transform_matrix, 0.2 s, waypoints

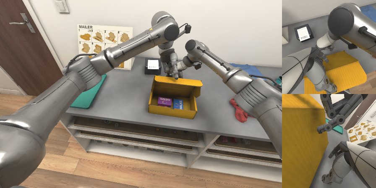R 739 -83 70, -16 0 -99, 9 100 -1, 40, tips 12 12 134, 16 90 135, 7 47 80, -11 44 72. L 637 -78 213, -56 -37 -74, -79 -4 62, 54, tips 11 -2 133, 16 -99 135, 7 -47 80, -11 -44 71. Base. Head 9 46. Camera 137 11 591, 69 10 -72, 15 -99 0
right matrix: -0.984 0.086 -0.155 0.739 0.087 0.996 0.001 -0.083 0.155 -0.012 -0.988 0.070; gripper: 0.040; thumb: 0.012 0.012 0.134; index: 0.016 0.090 0.135; middle: 0.007 0.047 0.080; ring: -0.011 0.044 0.072
left matrix: 0.261 -0.786 -0.560 0.637 -0.928 -0.043 -0.371 -0.078 0.268 0.617 -0.740 0.213; gripper: 0.054; thumb: 0.011 -0.002 0.133; index: 0.016 -0.099 0.135; middle: 0.007 -0.047 0.080; ring: -0.011 -0.044 0.071
base: 0.000 0.000 0.000
head: 0.149 0.800

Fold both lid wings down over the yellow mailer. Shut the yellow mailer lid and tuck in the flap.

right matrix: -0.984 0.093 -0.154 0.738 0.094 0.996 0.004 -0.084 0.153 -0.011 -0.988 0.071; index: 0.017 0.091 0.136; middle: 0.007 0.047 0.081; ring: -0.011 0.044 0.070
left matrix: 0.261 -0.786 -0.560 0.637 -0.927 -0.043 -0.372 -0.078 0.269 0.616 -0.740 0.213; gripper: 0.055; thumb: 0.010 -0.003 0.133; index: 0.016 -0.100 0.135
base: 0.001 0.001 0.001
